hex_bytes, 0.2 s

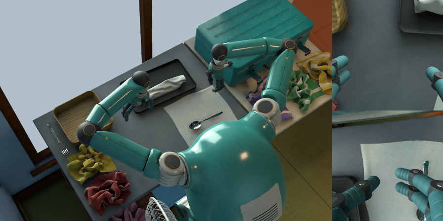R 258 1583 1116, 1 100 -3, 52 -3 -86, 22, tips 0 -20 146, 12 19 147, -12 19 147. L -90 1570 957, -8 100 -3, 87 9 48, 110, tips 0 65 146, 12 -63 147, -12 -63 147. Base. Camera 2466, 2 85 52, 100 -2 0

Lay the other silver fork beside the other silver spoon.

800800800800800800D438008008008008008008008008008477237FC7F07E76271FE800800800800800800800800800800800800
